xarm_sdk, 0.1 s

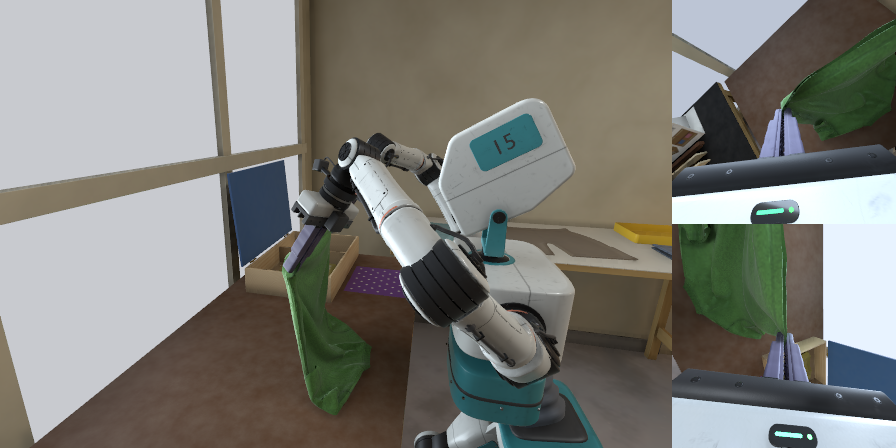R 475 -116 346, 51 -3 -86, 82 -29 50, 3. L 486 180 347, 52 -2 -85, -47 -84 -27, 3. Base. Camera 249 846 631, 21 -94 -27, -98 -22 0
right.set_servo_cartesian([475.1, -116.3, 345.5, 149.9, -7.4, 74.6])
right.set_gripper_position(21)
left.set_servo_cartesian([485.8, 180.4, 347.1, -162.6, -26.7, -37.0])
left.set_gripper_position(20)
base.move(0.0, 0.0, 0.0)

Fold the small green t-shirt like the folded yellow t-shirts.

right.set_servo_cartesian([490.3, -87.5, 338.4, 148.8, -7.2, 75.8])
right.set_gripper_position(22)
left.set_servo_cartesian([501.0, 209.2, 340.1, -162.7, -27.4, -35.5])
left.set_gripper_position(34)
base.move(-0.1, 0.0, 0.0)
